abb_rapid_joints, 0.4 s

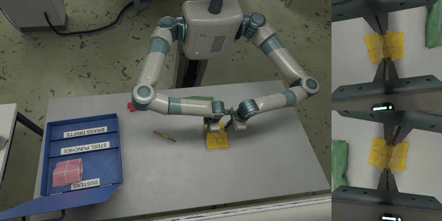R joints 91 25 -98 109 88 -78 -4, 548 -42 969, 0 9 -100, 100 -5 0, 3. L joints 81 28 -84 109 83 -89 -13, 554 62 969, 0 -8 -100, -100 5 0, 10. Torso joints 758. Base. Camera 939 -376 2045, -45 8 -89, 12 99 4
T_ROB_R: MoveAbsJ [90.6,25.3,-97.7,108.7,88.4,-77.5,-3.7], vmax, fine, tool0;
T_ROB_R: g_MoveTo 2.9;
T_ROB_L: MoveAbsJ [80.5,27.7,-84.3,108.5,83.2,-89.0,-12.8], vmax, fine, tool0;
T_ROB_L: g_MoveTo 9.9;
Set_torso [757.8];
Set_base [0.0,0.0,0.0];

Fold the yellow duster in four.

T_ROB_R: MoveAbsJ [94.6,25.4,-96.7,109.1,92.8,-79.0,-3.8], vmax, fine, tool0;
T_ROB_R: g_MoveTo 0.0;
T_ROB_L: MoveAbsJ [84.0,27.6,-82.8,108.9,87.1,-91.1,-12.1], vmax, fine, tool0;
T_ROB_L: g_MoveTo 5.5;
Set_torso [756.3];
